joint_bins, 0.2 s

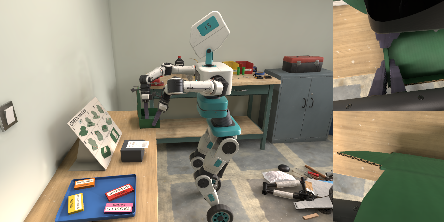R joints 97 -4 -98 60 -76 78 -118, 505 97 82, 0 16 -99, 1 -99 -16, 0. L joints 102 30 -114 120 64 -71 99, 459 99 33, 43 1 -90, 2 -100 0, 9. Torso joints 334. Base. Camera 399 1593 698, -2 -93 -36, -100 3 -3

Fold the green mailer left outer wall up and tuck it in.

137 133 129 135 134 134 124 0 129 126 130 130 129 122 136 0 128 128 128 128
